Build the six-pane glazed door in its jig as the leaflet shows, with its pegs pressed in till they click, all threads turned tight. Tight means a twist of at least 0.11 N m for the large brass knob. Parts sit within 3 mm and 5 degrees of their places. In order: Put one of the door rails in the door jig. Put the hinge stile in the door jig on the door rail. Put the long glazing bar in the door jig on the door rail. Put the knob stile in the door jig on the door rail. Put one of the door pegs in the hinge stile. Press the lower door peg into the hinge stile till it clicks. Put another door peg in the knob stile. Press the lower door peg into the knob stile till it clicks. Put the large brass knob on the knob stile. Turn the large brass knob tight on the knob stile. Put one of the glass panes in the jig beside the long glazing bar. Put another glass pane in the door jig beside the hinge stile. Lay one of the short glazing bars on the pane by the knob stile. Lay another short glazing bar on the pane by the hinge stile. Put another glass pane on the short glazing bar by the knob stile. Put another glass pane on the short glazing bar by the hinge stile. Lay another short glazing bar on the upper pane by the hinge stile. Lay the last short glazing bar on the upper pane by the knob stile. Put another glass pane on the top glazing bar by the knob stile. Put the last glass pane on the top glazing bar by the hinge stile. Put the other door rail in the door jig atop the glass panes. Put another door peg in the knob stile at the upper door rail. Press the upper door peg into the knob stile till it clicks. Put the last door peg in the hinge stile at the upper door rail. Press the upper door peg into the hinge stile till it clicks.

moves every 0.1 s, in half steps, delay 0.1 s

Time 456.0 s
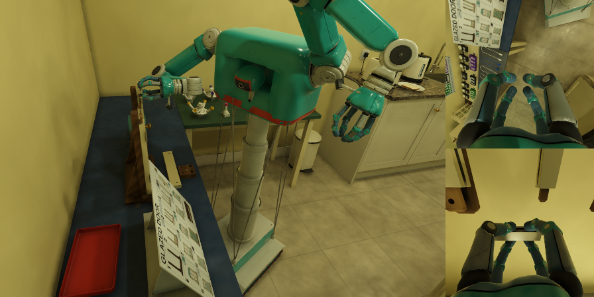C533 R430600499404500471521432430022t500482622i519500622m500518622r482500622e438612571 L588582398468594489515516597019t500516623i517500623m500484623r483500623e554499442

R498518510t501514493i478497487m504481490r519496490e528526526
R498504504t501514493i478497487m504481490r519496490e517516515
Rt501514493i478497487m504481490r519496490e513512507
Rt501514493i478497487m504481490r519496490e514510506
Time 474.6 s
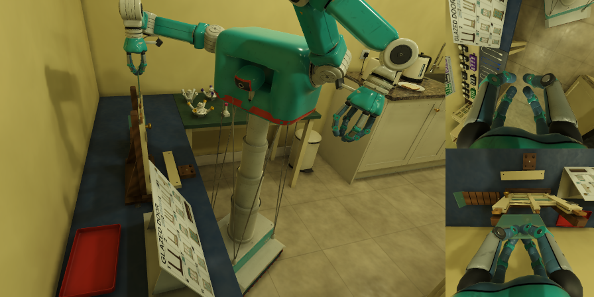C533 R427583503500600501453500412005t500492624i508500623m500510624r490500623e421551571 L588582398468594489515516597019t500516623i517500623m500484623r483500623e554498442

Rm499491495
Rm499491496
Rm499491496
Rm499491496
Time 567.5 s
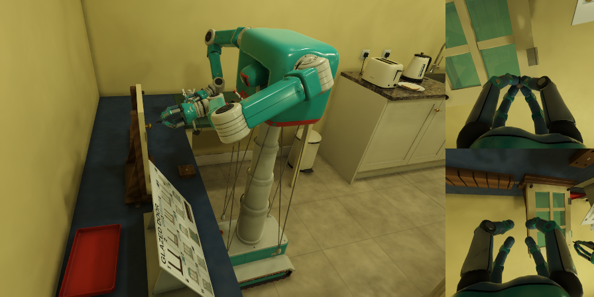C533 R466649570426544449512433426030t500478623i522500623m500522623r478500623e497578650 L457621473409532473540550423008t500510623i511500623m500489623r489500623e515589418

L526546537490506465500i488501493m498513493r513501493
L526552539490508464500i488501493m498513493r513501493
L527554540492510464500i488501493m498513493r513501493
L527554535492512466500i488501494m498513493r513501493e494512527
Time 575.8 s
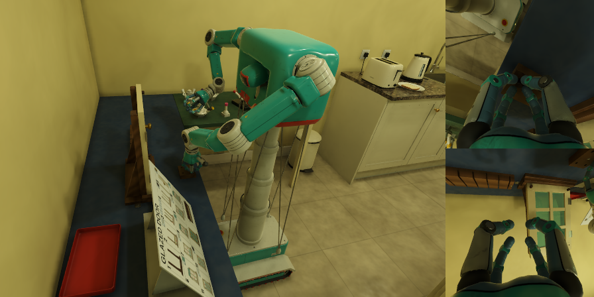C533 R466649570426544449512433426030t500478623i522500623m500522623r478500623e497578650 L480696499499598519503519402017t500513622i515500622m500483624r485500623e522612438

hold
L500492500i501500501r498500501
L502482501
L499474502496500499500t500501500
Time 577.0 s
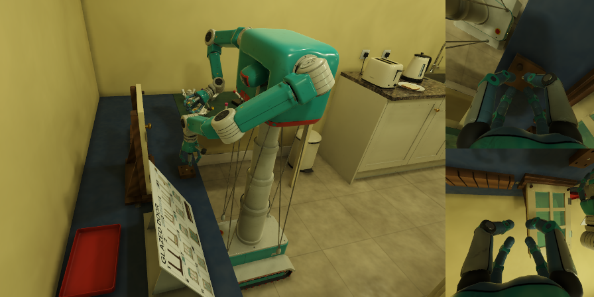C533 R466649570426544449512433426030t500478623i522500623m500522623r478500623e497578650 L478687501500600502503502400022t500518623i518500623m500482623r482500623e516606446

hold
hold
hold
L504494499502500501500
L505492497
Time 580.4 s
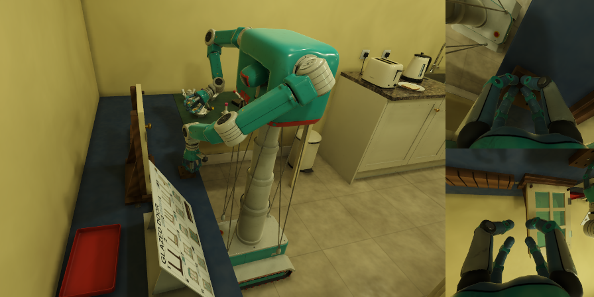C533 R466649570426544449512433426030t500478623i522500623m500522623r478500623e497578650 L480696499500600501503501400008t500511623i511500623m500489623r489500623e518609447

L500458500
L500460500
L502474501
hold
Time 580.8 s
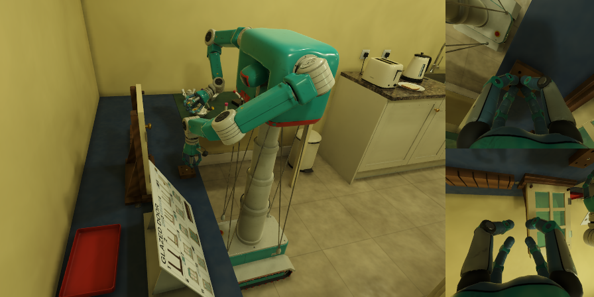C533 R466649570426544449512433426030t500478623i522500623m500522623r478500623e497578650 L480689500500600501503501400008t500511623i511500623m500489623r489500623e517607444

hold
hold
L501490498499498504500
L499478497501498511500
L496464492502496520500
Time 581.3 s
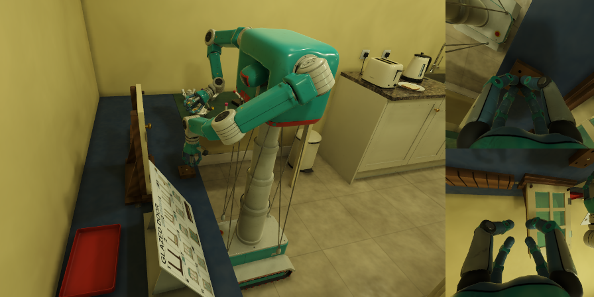C533 R466649570426544449512433426030t500478623i522500623m500522623r478500623e497578650 L480688499499600501503501400008t500511623i511500623m500489623r489500623e516606443

L496454486502492526500
L489444480505490531500
L485438474507488531500
L480434469509486532500
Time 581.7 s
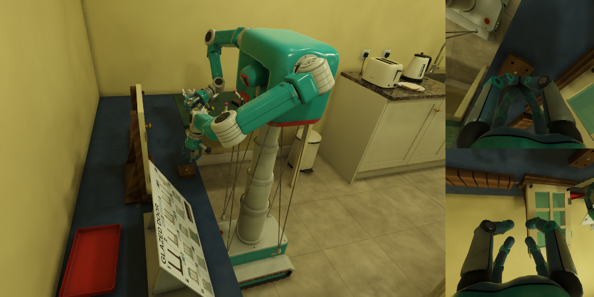C533 R466649570426544448512433426030t500478623i522500623m500522623r478500623e497578650 L478677496478598503509505401008t500511623i511500623m500489623r489500623e517602430

L479434466509484532500
L477432466509484532500
L475430467510484530500
L475430467510482530500
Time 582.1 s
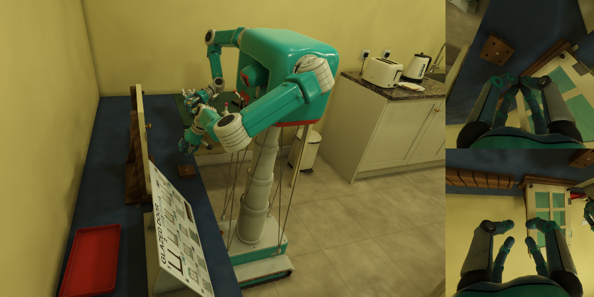C533 R466649570426544448512433426030t500478623i522500623m500522623r478500623e497578650 L473664490458591505517514402008t500511623i511500623m500489623r489500623e519599421

L476430468511482531500
L478430468511482531500
L480430471510482530500e513488471
L481432473510482530500e511490476
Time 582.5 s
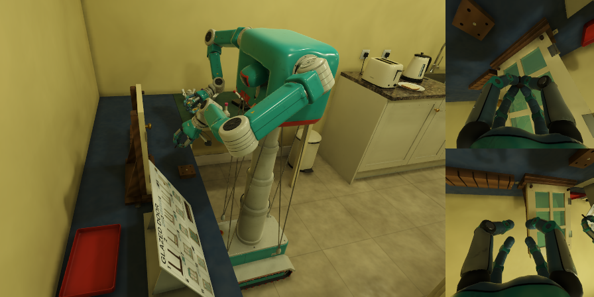C533 R466649570426544449512433426030t500478623i522500623m500522623r478500623e497578650 L467649482438578505526526407008t500511623i511500623m500489623r489500623e523596412

L481432473510480530500e513496479
L483436474510480528500e514502483
L486436477510482530500e512502487
L488438477510482530500e511506491
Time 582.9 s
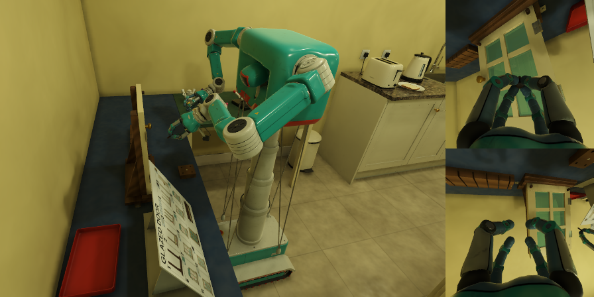C533 R466649570426544449512433426030t500478623i522500623m500522623r478500623e497578650 L462633476421561500532541414008t500511623i511500623m500489623r489500623e526595407

L489442480510480530500e508508496
L491448481510480530500
L491450482509482532500
L491456482506482533500
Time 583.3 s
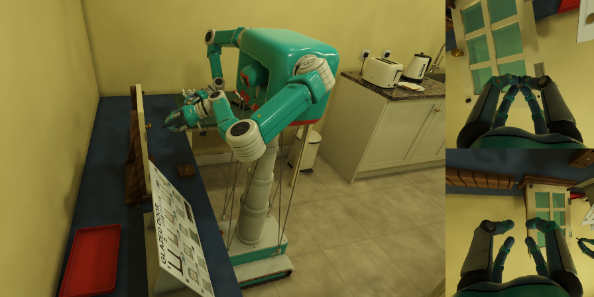C533 R466649570426544449512433426030t500478623i522500623m500522623r478500623e497578650 L459621471410542491533554423008t500511623i511500623m500489623r489500623e527597406

L488462484506484533500
L486468485505484533500
L483476486505484531500
L483486488503486530500e497516518
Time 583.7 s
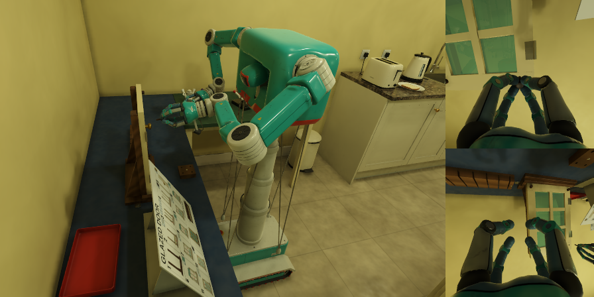C533 R466649570426544449512433426030t500478623i522500623m500522623r478500623e497578650 L457613467404522482528564428008t500511623i511500623m500489623r489500623e528600408

L484492491502488528500e495512517
L485496493500490521500
L489498496500494515500
L494500498
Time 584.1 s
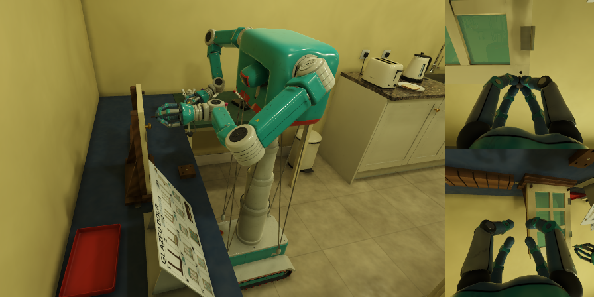C533 R466649570426544449512433426030t500478623i522500623m500522623r478500623e497578650 L452611465404503473521570432008t500511623i511500623m500489623r489500623e527603412

hold
hold
L502498501500498500500
hold
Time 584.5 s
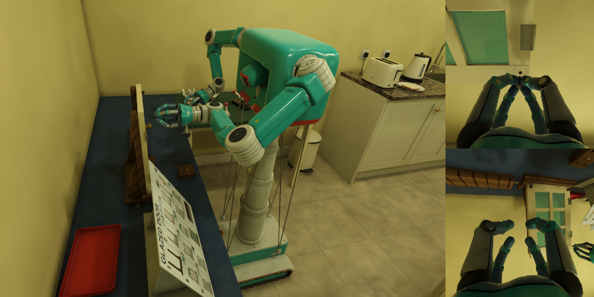C533 R466649570426544449512433426030t500478623i522500623m500522623r478500623e497578650 L452612465404501472520571432008t500511623i511500623m500489623r489500623e527604412

L500496500500500500500
hold
Lt500491495i487501493r513501493
Li487501493r513501493
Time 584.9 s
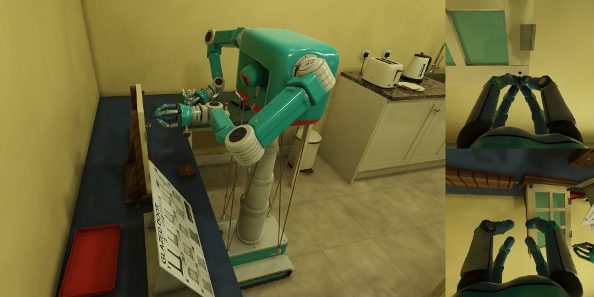C533 R466649570426544449512433426030t500478623i522500623m500522623r478500623e497578650 L452611465404501472521571432008t500511623i511500623m500489623r489500623e527604412

L497498497i487501493r513501493
L489498495i487501493r513501493
L487498494i487501493r513501493
L487498496i487501493r513501493
L492496498i487501493r513501493
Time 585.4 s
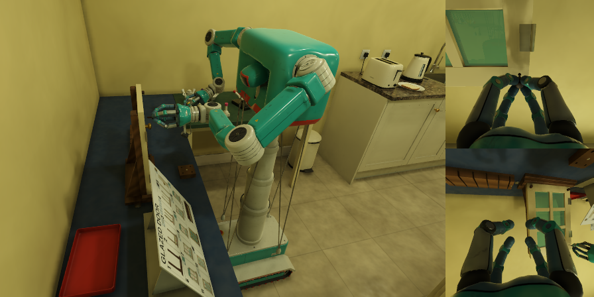C533 R466649570426544449512433426030t500478623i522500623m500522623r478500623e497578650 L449612464404501472521571432008t500511623i511500623m500489623r489500623e527603412

L498496499502502501500i487501493r513501493
Li487501493r513501493
L502498501500500500500i487501493r513501493
Li487501493r513501493
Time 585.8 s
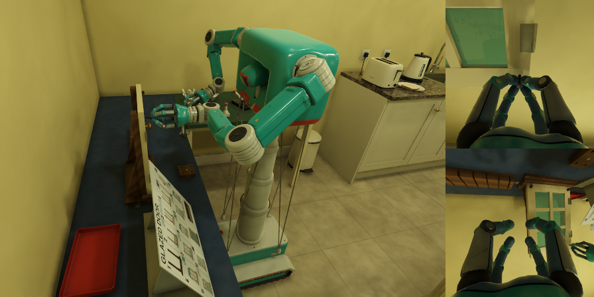C533 R466649570426544449512433426030t500478623i522500623m500522623r478500623e497578650 L449611463404501473520571433008t500511623i511500623m500489623r489500623e527603412

Li487501493r512501493
Li487501493r512501493
Li487501493r512501493
Li487501493r513501493
L496496499i487501493r513501493
L492496498i487501493r512501494
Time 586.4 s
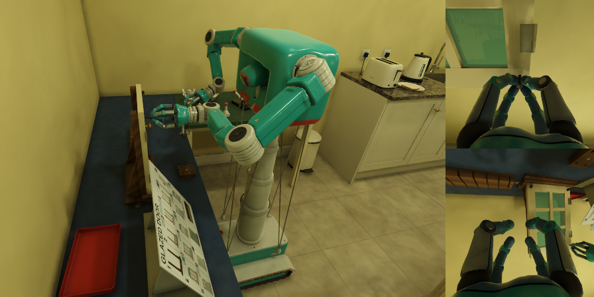C533 R466649570426544449512433426030t500478623i522500623m500522623r478500623e497578650 L449612463404501472520571432008t500511623i511500623m500489623r489500623e527603412

L491496495i487501493r512501494
L492498498i487501493r513501493
L496498499i487501493r513502493
Li487502493r513502493
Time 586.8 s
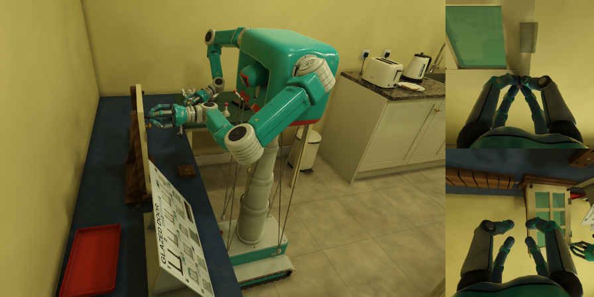C533 R466649570426544449512433426030t500478623i522500623m500522623r478500623e497578650 L447611463404501472520571432008t500511623i511500623m500489623r489500623e527602412

Li487502493r513502493
Li487502493r513502493
Lt500489494i485502492m501515491r515502492
L496498499t500485491i479501487m501521487r521501487
L492498498i479501487m501521486r521501487
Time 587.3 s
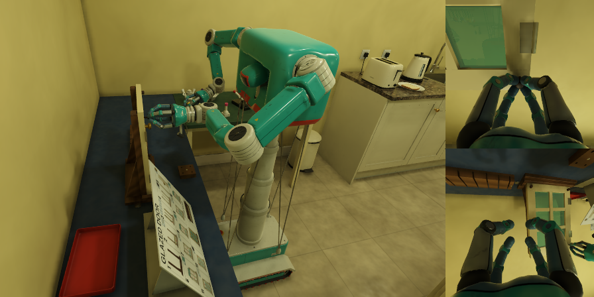C533 R467649570426544449512433426030t500478623i522500623m500522623r478500623e497578650 L446611463404501472520571432008t500511623i511500623m500489623r489500623e527602412

L490496497i479501486r521501486
L489496496i479501487r521501487
Li479501487r521501487
Lt500489493i484501490m500516490r516501490
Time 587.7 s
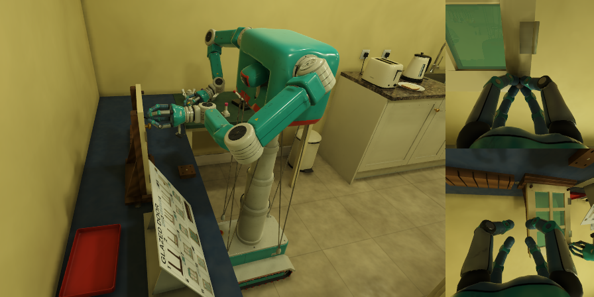C533 R467649570426544449512433426030t500478623i522500623m500522623r478500623e497578650 L445611462404501472520571432007t500511622i511500622m500489622r490500623e526602412

Lt500496498i494500497m500506497r506500497
Lt500501500i501500500m500499500r499500500
Lt500502500i502500500m500498500r498500500
Lt500503500i503500500m500497500r497500500
Lt500503500i503500500m500497500r497500500
L500498500t500503500i503500500m500497500r497500500
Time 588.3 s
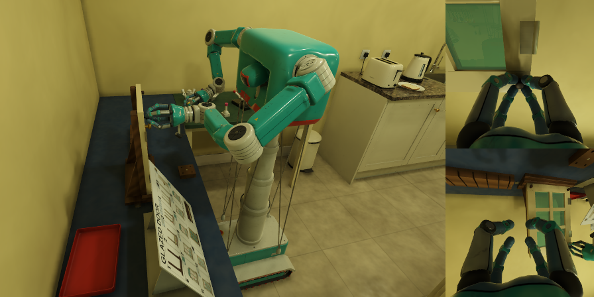C533 R467649570426544449512433426030t500478623i522500623m500522623r478500623e497578650 L445611462404501472520571432012t500513623i513500623m500487623r487500623e526602412

Lr497500500
Lm500498500r497500500
Lt500501500i501500500
L504498501
L511498504m500499500
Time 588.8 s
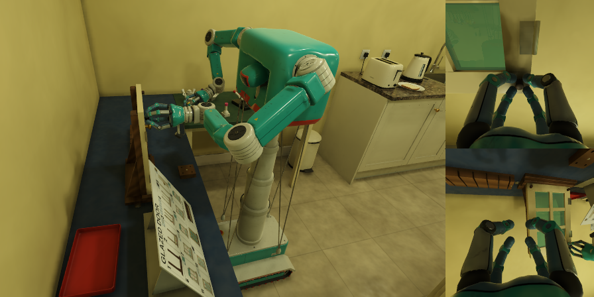C533 R466649570426544449512433426030t500478623i522500623m500522623r478500623e497578650 L444611462404501472520571432019t500516623i516500623m500484623r483500623e526602412

L519498506
L521496506
L521496506e501500498
hold
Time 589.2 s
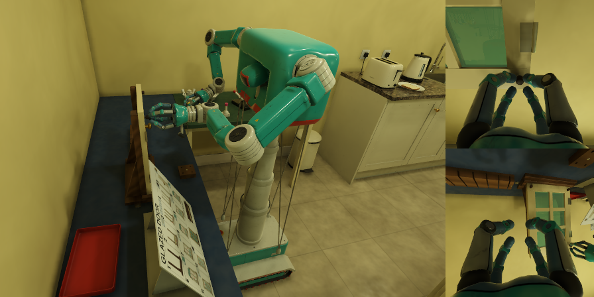C533 R467649570426544449512433426030t500478623i522500623m500522623r478500623e497578650 L449611463404501472520571432020t500517623i517500623m500483623r483500623e527603412

hold
hold
Lt500496500i496500500m500504500r505500500
hold
Li496500500m500504500r505500500
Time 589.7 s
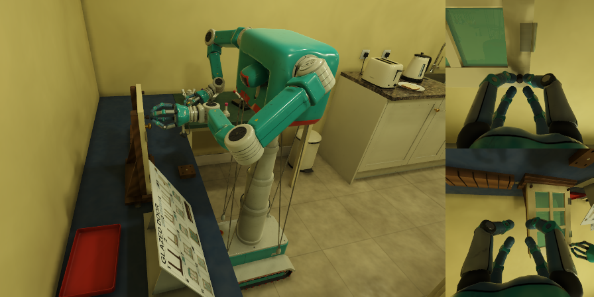C533 R466649570426544449512433426030t500478623i522500623m500522623r478500623e497578650 L449611463404501472520571432015t500514623i515500623m500485623r485500623e527603412

Lt500496500i495500500m500505500r506500499
Lt500496500i495500500r505500499
Lt500496500i495500500m500505500r505500500
Lt500496500i495500500m500505500r504500500
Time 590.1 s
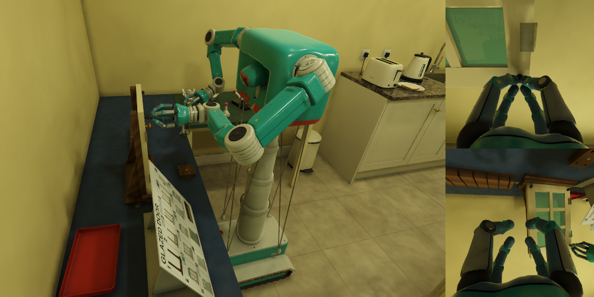C533 R466649570426544449512433426030t500478623i522500623m500522623r478500623e497578650 L449611463404501472520571432007t500510623i510500623m500489623r490500623e527603412

Lt500496500i495500500m500505500r504500500
Lt500496500i495500500m500505500r505500500
Lt500495500i495500500m500506500r505500500
L500498500t500497498i494500497m500506497r505500497
L494498498t500494497i491500495m500509495r508500495
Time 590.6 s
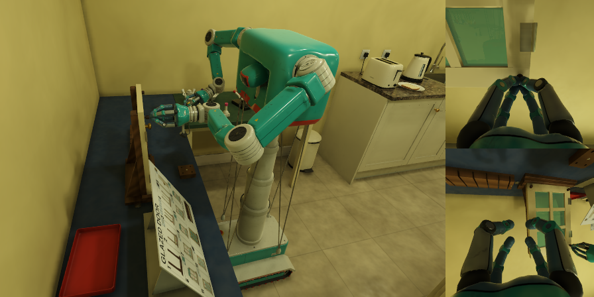C533 R466649570426544449512433426030t500478623i522500623m500522623r478500623e497578650 L449611463404501472520571432002t500508625i508500625m500492625r493500625e527603412

L489496495t500493497i490500495m500510495r509500495
L489496495
L490496493m500509496
L488496492t500494497
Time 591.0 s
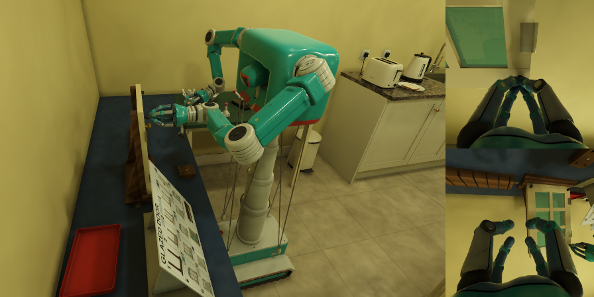C533 R467649570426544449512433426030t500478623i522500623m500522623r478500623e497578650 L447611463404501473520571432000t500507624i507500624m500493625r493500624e527602412

L485496489t500489493i483500490m500517490r516500491
L481496488t500483489i475500483m500524483r524500484
L481494488t500482488i473500481m500526481r526500482
Lt500486491i479500486m500521486r520500487
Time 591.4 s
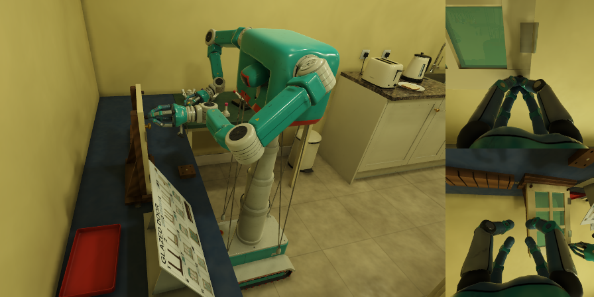C533 R467649570426544448512433426030t500478623i522500623m500522623r478500623e497578650 L446611463404501473520571433000t500506624i506500624m500494624r494500624e526602412

Lt500486491i477500485m500521486r521500486
Lt500485491i476500484m500522485r523500485
Lt500484490i475500483m500524484r524500484
Lt500483489i474500481m500525482r525500482
Lt500486491i477500485m500522486r522500486
L492496493t500493496i487500493m500511493r512500494
L495496494t500496497i492500496m500507496r507500496
L499496497t500496497m500507496
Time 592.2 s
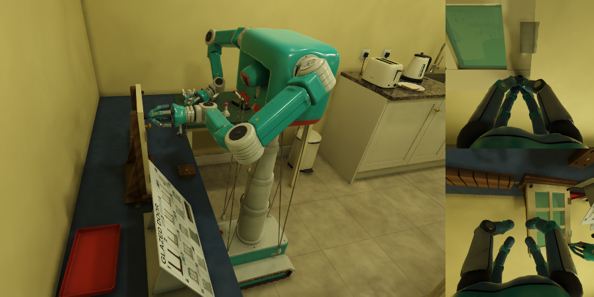C533 R467649570426544449512433426030t500478623i522500623m500522623r478500623e497578650 L446611463404501473520571433000t500506624i507500624m500494624r494500624e527602412

L503496499m500507496r507500496
L506496502i492500496r507500496
L508496502
L513498504
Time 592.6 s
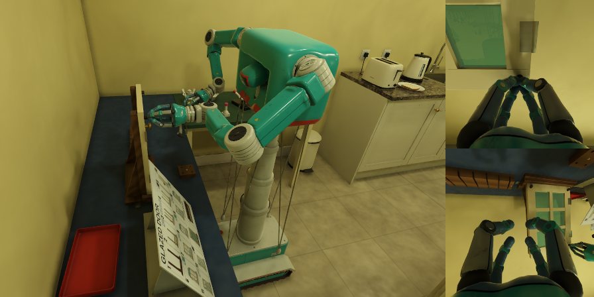C533 R466649570426544449512433426030t500478623i522500623m500522623r478500623e497578650 L447611463404501472520571432001t500507624i507500625m500493624r493500624e527603412

L519498506
L527498508t500496498e503502499
L537498509m500507496e504504499
L537496509t500498497i495500496m500505496r504500497
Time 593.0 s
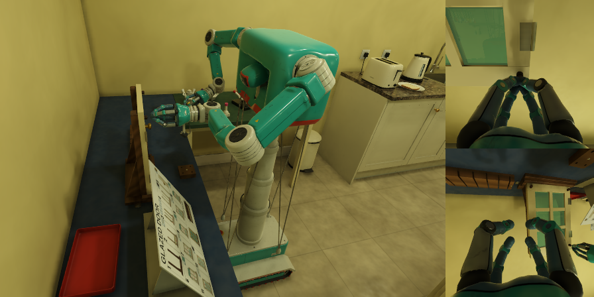C533 R466649570426544449512433426030t500478623i522500623m500522623r478500623e497578650 L450611464404501472520571432001t500507624i507500625m500493624r493500624e527603412

L529498507t500505499i504500498m500496498r496500499
L519498506t500513499i514500499m500487499r486500499
Lt500515500i516500500m500484500r484500500
Lm500487501
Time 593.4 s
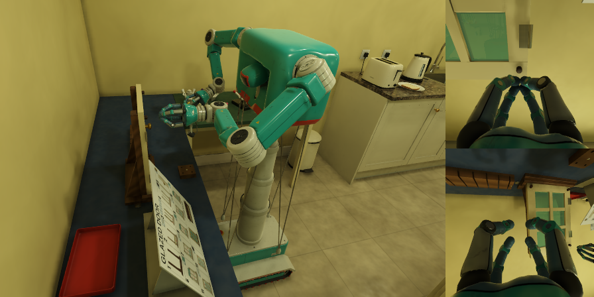C533 R466649570426544449512433426030t500478623i522500623m500522623r478500623e497578650 L457611465404501472520571432014t500515623i513500623m500487623r487500623e529605411

hold
Lt500501500i503500500r497500500
Lm500499500
Lm500501500
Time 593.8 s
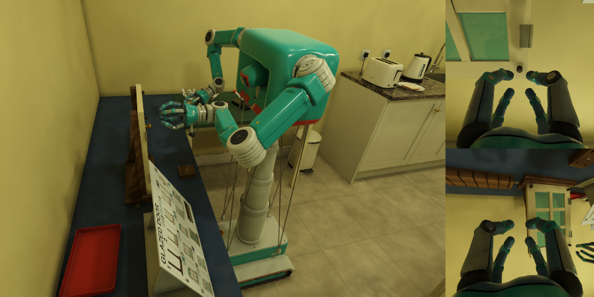C533 R466649570426544449512433426030t500478623i522500623m500522623r478500623e497578650 L456611465404501472520571432032t500523623i523500623m500477624r477500623e529605411

Li499500500r501500500
Lt500499501
L509500499t500509501i509500500m500491500r491500500
L521506492t500517500i517500500m500482500r483500500
L539516483t500523500i523500500m500476500r477500500
L556524475r482500500
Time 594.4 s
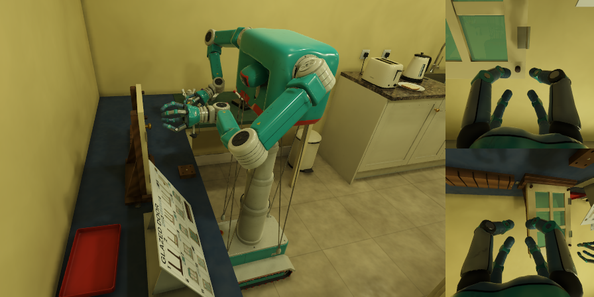C533 R466649570426544449512433426030t500478623i522500623m500522623r478500623e497578650 L459612464404501472520571432052t500533624i532500624m500468624r468500623e530605411

L567528473e541512469
L570530471e544510467
L560526475
L541518481
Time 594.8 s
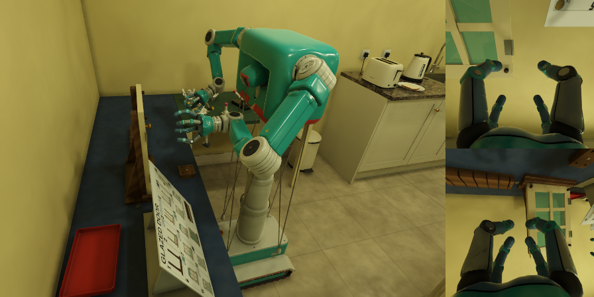C533 R466649570426544449512433426030t500478623i522500623m500522623r478500623e497578650 L474619458404501472520571432079t500546623i546500623m500454624r454500623e541609403

L524510489
L512502495i501500500
hold
hold
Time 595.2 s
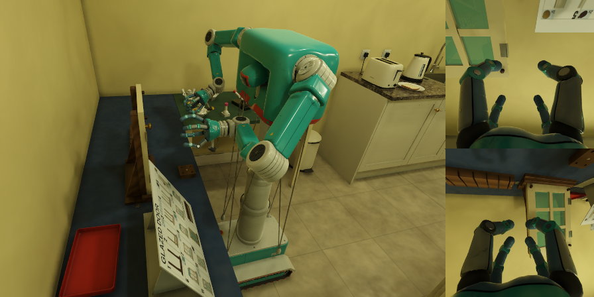C533 R466649570426544449512433426030t500478623i522500623m500522623r478500623e497578650 L478621456404501472520571432079t500546623i546500623m500453624r454500623e543609401

hold
hold
hold
hold
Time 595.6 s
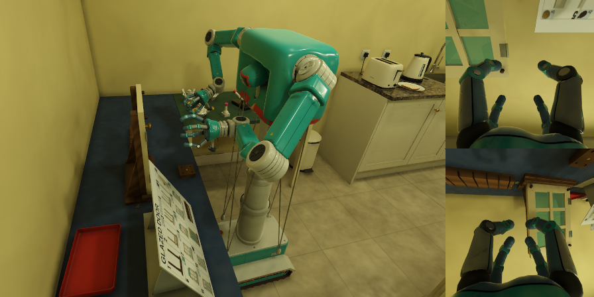C533 R466649570426544449512433426030t500478623i522500623m500522623r478500623e497578650 L478621456404501472520571432079t500546623i546500623m500453624r454500623e543609401

hold
hold
hold
hold
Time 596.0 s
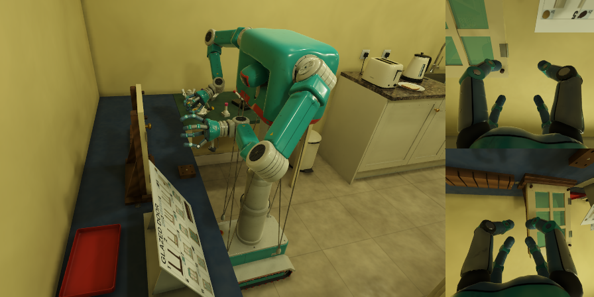C533 R466649570426544449512433426030t500478623i522500623m500522623r478500623e497578650 L478621456404501472520571432079t500546623i546500623m500453624r454500623e543609401

done
